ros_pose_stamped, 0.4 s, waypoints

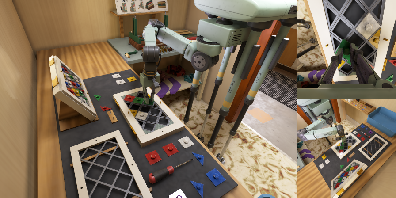R 549 -17 86, 0 0 -100, 99 -10 0, 20. Base. Camera 887 592 622, -38 -69 -61, -89 46 3
pose: {position: {x: 0.5485, y: -0.0174, z: 0.0861}, orientation: {x: -0.742, y: -0.670, z: 0.000, w: 0.000}}
gripper: {position: 0.0198}
base: {forward: 0.0000, left: 0.0000, turn_left: 0.000}

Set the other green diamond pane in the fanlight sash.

pose: {position: {x: 0.5409, y: 0.0351, z: 0.0733}, orientation: {x: -0.793, y: -0.610, z: -0.001, w: 0.003}}
gripper: {position: 0.0000}
base: {forward: -0.0001, left: -0.0001, turn_left: 0.000}
